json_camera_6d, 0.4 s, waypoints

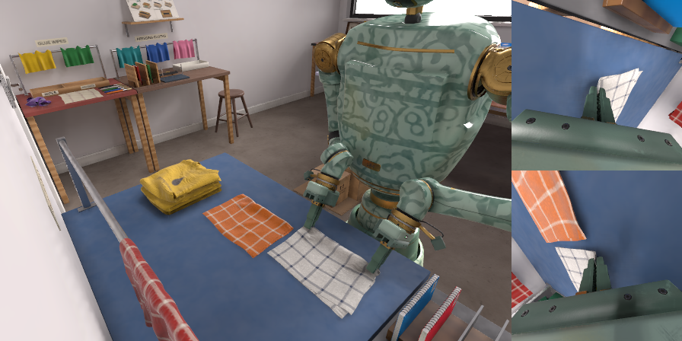R 158 159 896, -37 93 5, 66 22 72, 3. L 290 238 750, -47 87 16, -66 -23 -71, 3. Base. Camera 1376, -4 -87 -50
{"right": {"position": [0.158, 0.159, 0.896], "rotation": [-0.654, -0.302, 0.694, 0.659, 0.223, 0.718], "gripper": 0.003}, "left": {"position": [0.290, 0.238, 0.750], "rotation": [0.582, 0.446, -0.681, -0.662, -0.226, -0.714], "gripper": 0.003}, "base": [0.000, 0.000, 0.000]}

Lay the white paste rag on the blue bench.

{"right": {"position": [0.158, 0.160, 0.896], "rotation": [-0.654, -0.302, 0.693, 0.659, 0.221, 0.718], "gripper": 0.022}, "left": {"position": [0.289, 0.238, 0.750], "rotation": [0.582, 0.445, -0.681, -0.664, -0.223, -0.714], "gripper": 0.022}, "base": [0.000, 0.000, 0.000]}
